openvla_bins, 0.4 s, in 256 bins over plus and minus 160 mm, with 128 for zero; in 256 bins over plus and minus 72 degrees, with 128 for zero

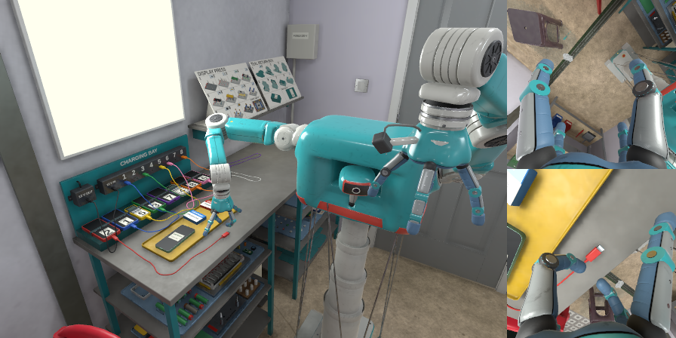R -113 210 1173, 2 91 42, 79 25 -56, 25, tips 0 -19 111, 96 0 109, 0 19 111, -96 0 108. L 260 53 477, 1 91 42, -83 -23 51, 126, tips 0 73 123, 73 0 123, 0 -73 123, -73 0 123. Base. Camera 741, -2 -91 -42

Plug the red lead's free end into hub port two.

129 135 131 129 131 129 55 128 126 128 128 128 128 128 128 128 128 128 128 128 128 128 128 128 128 255 128 128 128 128 128 128 128 128 128 128 128 128 128 128 128
